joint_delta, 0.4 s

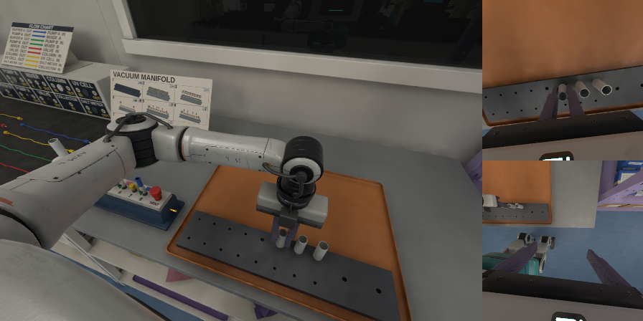R joints 4 133 27 109 -39 99 -148, 307 -316 405, 0 0 -100, 0 -100 0, 128. L joints 74 24 -84 104 -104 93 86, 408 60 55, 0 0 -100, 13 -99 0, 21. Torso joints 358. Base. Head 27 42. Camera 145 38 533, 66 34 -67, 45 -89 0

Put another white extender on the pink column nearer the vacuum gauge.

L546568548543564547471479 B500500500 E501500
